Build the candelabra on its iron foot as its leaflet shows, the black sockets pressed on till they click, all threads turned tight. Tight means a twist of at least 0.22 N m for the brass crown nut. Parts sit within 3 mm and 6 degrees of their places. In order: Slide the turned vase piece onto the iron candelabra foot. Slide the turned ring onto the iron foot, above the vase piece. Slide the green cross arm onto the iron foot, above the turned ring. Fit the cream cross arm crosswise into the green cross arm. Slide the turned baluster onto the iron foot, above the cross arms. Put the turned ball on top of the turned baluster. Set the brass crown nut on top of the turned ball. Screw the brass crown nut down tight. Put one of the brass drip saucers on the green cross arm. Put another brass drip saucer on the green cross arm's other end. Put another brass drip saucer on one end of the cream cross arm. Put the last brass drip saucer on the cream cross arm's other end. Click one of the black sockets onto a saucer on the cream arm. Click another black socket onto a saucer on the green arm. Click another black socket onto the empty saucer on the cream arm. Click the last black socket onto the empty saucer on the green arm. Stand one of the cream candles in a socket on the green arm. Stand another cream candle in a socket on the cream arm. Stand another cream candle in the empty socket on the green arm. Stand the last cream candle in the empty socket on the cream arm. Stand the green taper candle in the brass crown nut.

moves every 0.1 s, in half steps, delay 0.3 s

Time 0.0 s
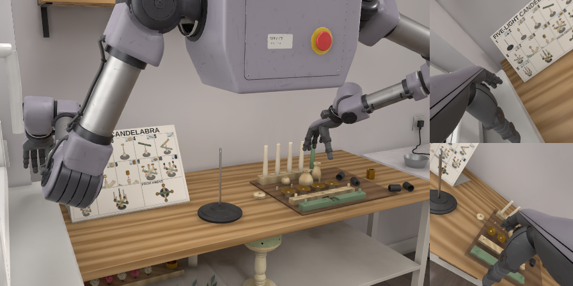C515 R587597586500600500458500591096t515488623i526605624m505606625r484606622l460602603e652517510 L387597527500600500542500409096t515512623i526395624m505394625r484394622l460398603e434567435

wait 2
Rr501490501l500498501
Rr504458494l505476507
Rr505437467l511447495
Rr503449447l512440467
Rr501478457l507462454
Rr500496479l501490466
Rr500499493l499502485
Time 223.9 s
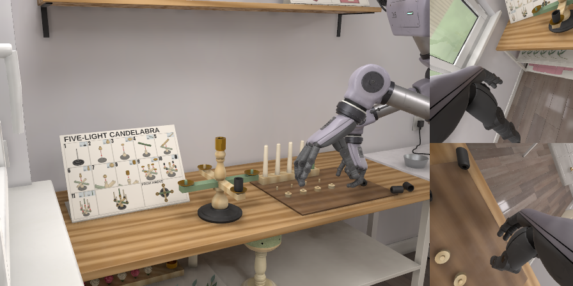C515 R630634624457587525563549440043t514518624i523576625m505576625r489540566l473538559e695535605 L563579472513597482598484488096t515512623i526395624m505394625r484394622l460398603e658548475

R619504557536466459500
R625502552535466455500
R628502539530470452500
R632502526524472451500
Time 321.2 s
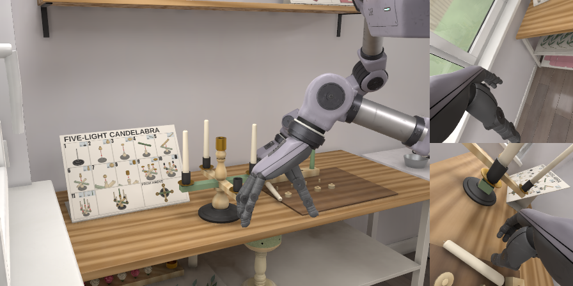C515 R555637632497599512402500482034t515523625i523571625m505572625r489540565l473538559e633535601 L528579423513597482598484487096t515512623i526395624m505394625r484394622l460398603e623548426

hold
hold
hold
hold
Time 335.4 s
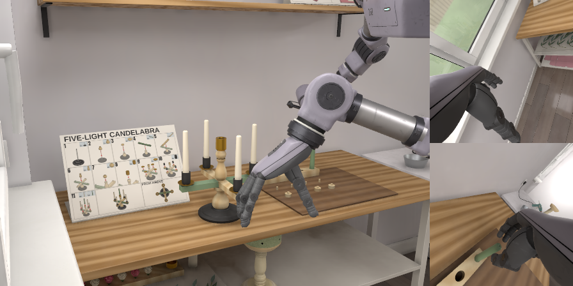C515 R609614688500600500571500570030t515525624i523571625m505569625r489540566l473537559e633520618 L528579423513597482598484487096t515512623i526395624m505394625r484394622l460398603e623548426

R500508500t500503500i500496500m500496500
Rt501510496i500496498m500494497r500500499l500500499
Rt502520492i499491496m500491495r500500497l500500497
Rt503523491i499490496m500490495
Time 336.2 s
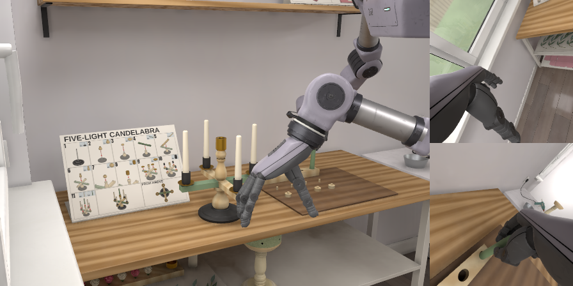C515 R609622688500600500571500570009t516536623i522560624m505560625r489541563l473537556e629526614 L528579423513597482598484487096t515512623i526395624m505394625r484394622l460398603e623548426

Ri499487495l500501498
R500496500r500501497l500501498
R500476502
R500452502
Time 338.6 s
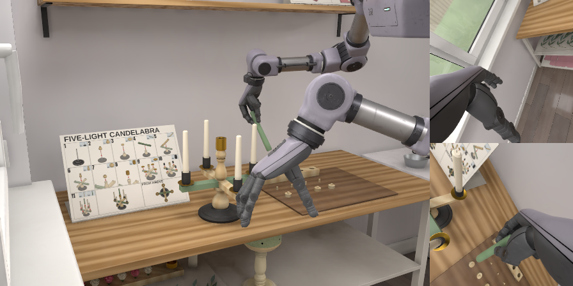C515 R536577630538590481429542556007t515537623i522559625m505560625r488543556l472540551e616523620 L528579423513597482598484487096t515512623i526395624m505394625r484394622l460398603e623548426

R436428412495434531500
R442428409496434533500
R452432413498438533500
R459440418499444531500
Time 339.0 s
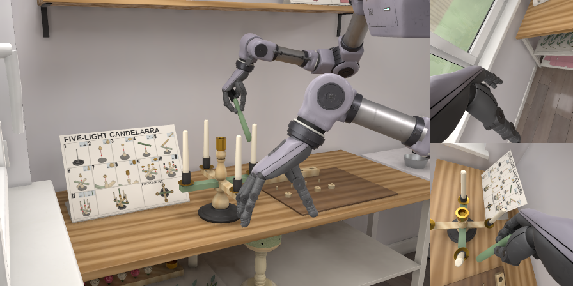C515 R519563612526596494404526512007t515537623i522559625m505560625r488543556l472540551e610527616 L528579423513597482598484487096t515512623i526395624m505394625r484394622l460398603e623548426

R468460434500454524500
R478484453499468518500
R490512475500482510500
R498528490
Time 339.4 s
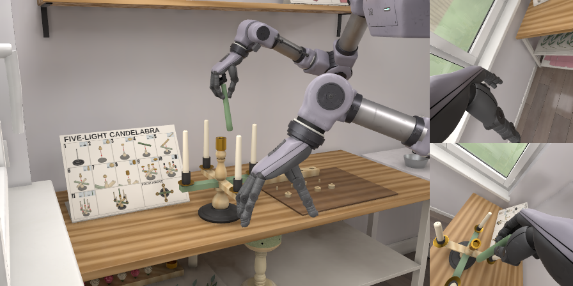C515 R509549595504600501405504469007t515537623i522559625m505560625r488543556l472540551e603532610 L528579423513597482598484487096t515512623i526395624m505394625r484394622l460398603e623548426

R500524498
hold
hold
hold
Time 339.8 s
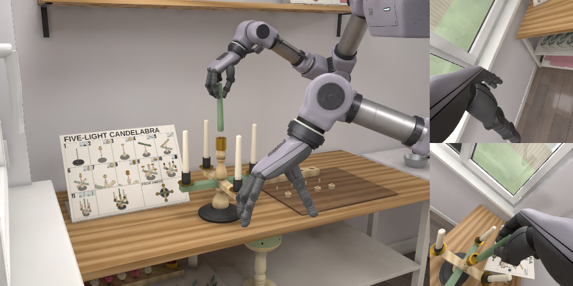C515 R507552590498600501409498458007t515537623i522559625m505560625r488543556l472540551e603536606 L528579423513597482598484487096t515512623i526395624m505394625r484394622l460398603e623548426

R501502496498500500500
R501504494
R501506494498500500500
R501506496498500500500
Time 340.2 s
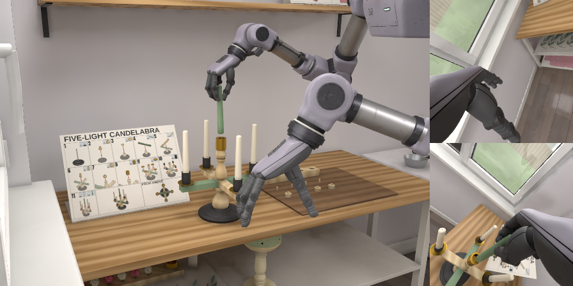C515 R506552590498600501409498458007t515537623i522559625m505560625r488543556l472540551e603536606 L528579423513597482598484487096t515512623i526395624m505394625r484394622l460398603e623548426

R502510500
R500512500
R500512500
R500512500
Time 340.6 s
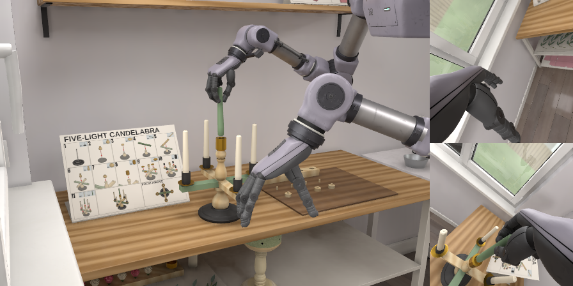C515 R507554589497600499409497458007t515537623i522559625m505560625r488543556l472540551e604536605 L528579423513597482598484487096t515512623i526395624m505394625r484394622l460398603e623548426

R500512500
R500512500
R500508500
hold
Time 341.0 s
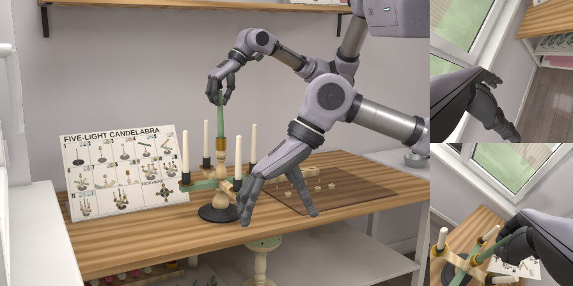C515 R507556589497600499409497458007t515537623i522559625m505560625r488543556l472540551e605538603 L528579423513597482598484487096t515512623i526395624m505394625r484394622l460398603e623548426

hold
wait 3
R500508500
R500516500
R500518500
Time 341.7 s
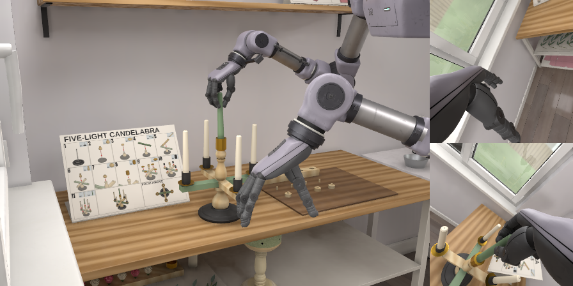C515 R507557589497600499409497458007t515537623i522559625m505560625r488543556l472540551e605538603 L528579423513597482598484487096t515512623i526395624m505394625r484394622l460398603e623548426

R500514500t504526488i499486494m500485492
Rt501509497i500495498m500494498
Rt500499500i500501500m500501500
hold
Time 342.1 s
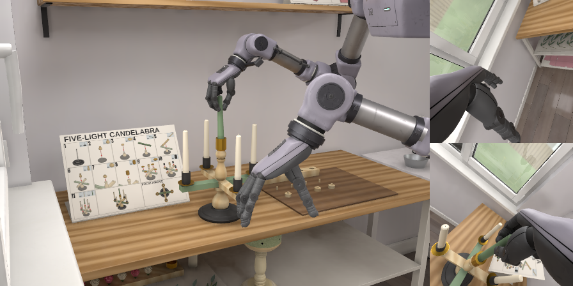C515 R507561589497600499409497458008t515537623i522559625m505560625r488543556l472540551e606539601 L528579423513597482598484487096t515512623i526395624m505394625r484394622l460398603e623548426

Ri500501500m500501500
Rt500500499i500501500m500501500
Rt500498500i500503500m500503500
Rt500492500i501507500m500507500r500499503l500499502
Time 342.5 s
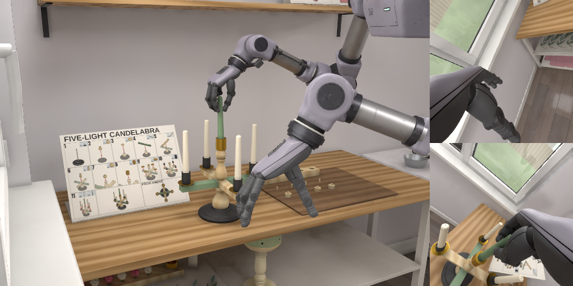C515 R507561589497600499409497458012t515534623i522561625m505562625r488543556l472540551e606539601 L528579423513597482598484487096t515512623i526395624m505394625r484394622l460398603e623548426

Rt500491501i501507500r500498506l501498505
Rt500494501i500504500m500503500r500497507l501498506
R502496498t500497501i500502501m500501500r500499506l500499505
R510482486t500498501m500501500r500500504l500500504
R520466472
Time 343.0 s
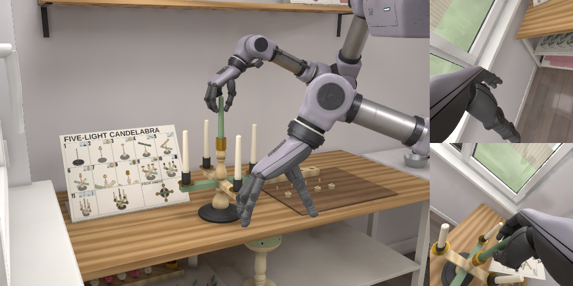C515 R507561589497600499409497458026t515527624i522568625m505568625r488541560l473538554e606539601 L528579423513597482598484487096t515512623i526395624m505394625r484394622l460398603e623548426

R524458463
R518460464r500500501
R495476468496500501500
R466490469494502503500
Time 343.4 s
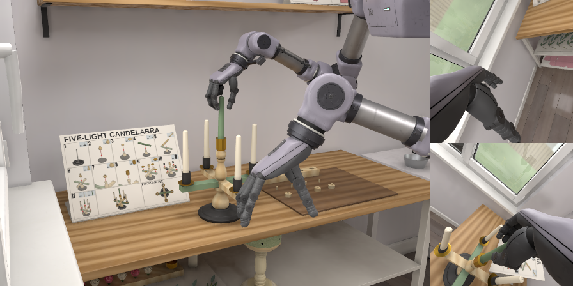C515 R509556585497600500409497458030t515524625i522569626m505569625r489540565l473538559e607540600 L528579423513597482598484487096t515512623i526395624m505394625r484394622l460398603e623548426

R434500459494504503500
R413502444494502503500
R408500437498500500500
R418496437504498497500
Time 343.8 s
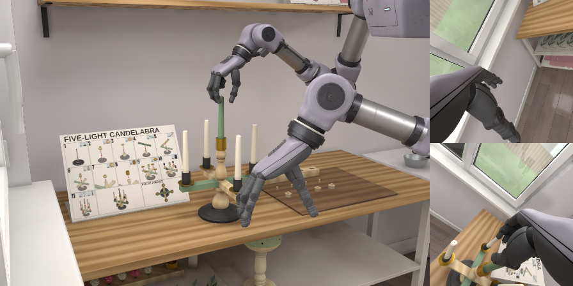C515 R506552578495600497409495459030t515524625i522569626m505569625r489540566l473538559e597546586 L528579424513597482598484487096t515512623i526395624m505394625r484394622l460398603e623548426

R436494444508496497500
R456494457508496497500
R478498477506498499500
hold
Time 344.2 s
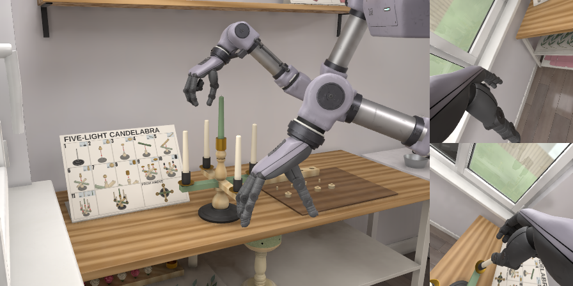C515 R488552565496600496409495459030t515524625i522569626m505569625r489540566l473538559e575546560 L528579423513597482598484487096t515512623i526395624m505394625r484394622l460398603e623548427

hold
hold
hold
hold
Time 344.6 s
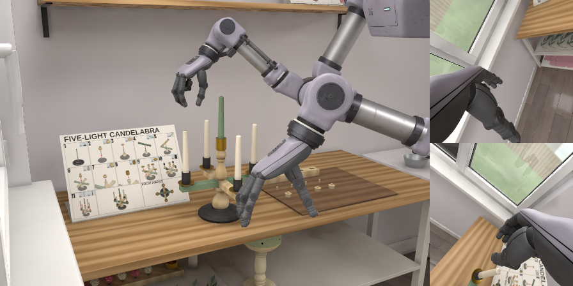C515 R484551561497600499409497458030t515524625i522569626m505569625r489540566l473538559e572544554 L528579423513597482598484487096t515512623i526395624m505394625r484394622l460398603e623548426

hold
hold
hold
hold
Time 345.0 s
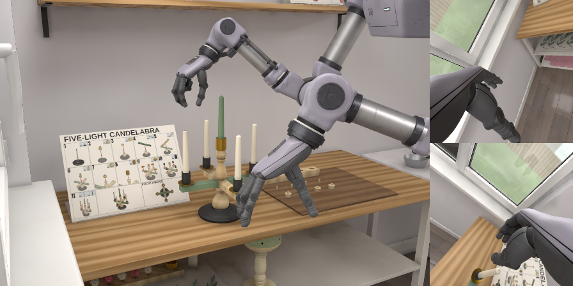C515 R484551561497600499409497458030t515524625i522569626m505569625r489540566l473538559e572545554 L528579423513597482598484487096t515512623i526395624m505394625r484394622l460398603e623548426

hold
hold
hold
hold
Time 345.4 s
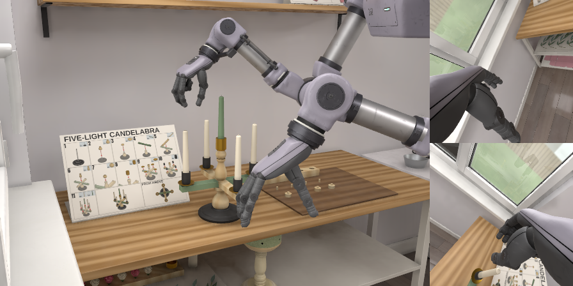C515 R484551561497600499409497458030t515524625i522569626m505569625r489540566l473538559e572545554 L528579423513597482598484487096t515512623i526395624m505394625r484394622l460398603e623548426

done
